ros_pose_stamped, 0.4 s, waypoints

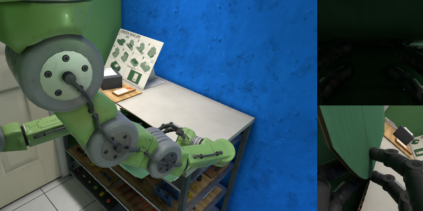R 551 -106 894, 7 98 -16, 78 5 62, 0, tips 18 -7 145, 18 5 144, -18 6 146, -18 -7 145. L 575 57 850, 84 -15 -52, 17 99 -1, 51, tips 18 35 147, 18 -32 147, -18 -34 146, -18 34 147. Base. Camera -123 -512 1459, 74 47 -49, 56 -82 6
right_pose: {position: {x: 0.5513, y: -0.1058, z: 0.8938}, orientation: {x: -0.352, y: -0.677, z: -0.592, w: 0.259}}
right_gripper: {position: 0.0000}
right_thumb: {thumb_x: 0.0181, thumb_y: -0.0074, thumb_z: 0.1448}
right_index: {index_x: 0.0184, index_y: 0.0055, index_z: 0.1439}
right_middle: {middle_x: -0.0184, middle_y: 0.0063, middle_z: 0.1460}
right_ring: {ring_x: -0.0184, ring_y: -0.0073, ring_z: 0.1450}
left_pose: {position: {x: 0.5746, y: 0.0572, z: 0.8500}, orientation: {x: 0.073, y: 0.868, z: -0.044, w: 0.490}}
left_gripper: {position: 0.0511}
left_thumb: {thumb_x: 0.0180, thumb_y: 0.0346, thumb_z: 0.1472}
left_index: {index_x: 0.0184, index_y: -0.0325, index_z: 0.1466}
left_middle: {middle_x: -0.0184, middle_y: -0.0341, middle_z: 0.1458}
left_ring: {ring_x: -0.0184, ring_y: 0.0339, ring_z: 0.1467}
base: {forward: 0.0000, left: 0.0000, turn_left: 0.000}

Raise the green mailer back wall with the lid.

right_pose: {position: {x: 0.5645, y: -0.1050, z: 0.8938}, orientation: {x: -0.452, y: -0.599, z: -0.569, w: 0.337}}
right_thumb: {thumb_x: 0.0183, thumb_y: 0.0107, thumb_z: 0.1346}
right_index: {index_x: 0.0184, index_y: -0.0220, index_z: 0.1278}
right_middle: {middle_x: -0.0184, middle_y: -0.0238, middle_z: 0.1260}
right_ring: {ring_x: -0.0184, ring_y: 0.0191, ring_z: 0.1282}
left_pose: {position: {x: 0.5772, y: 0.0580, z: 0.8441}, orientation: {x: 0.068, y: 0.874, z: -0.040, w: 0.480}}
left_gripper: {position: 0.0560}
left_thumb: {thumb_x: 0.0196, thumb_y: 0.0338, thumb_z: 0.1473}
left_index: {index_x: 0.0184, index_y: -0.0383, index_z: 0.1476}
left_middle: {middle_x: -0.0184, middle_y: -0.0335, middle_z: 0.1469}
left_ring: {ring_x: -0.0184, ring_y: 0.0344, ring_z: 0.1470}
base: {forward: 0.0002, left: 0.0004, turn_left: -0.001}
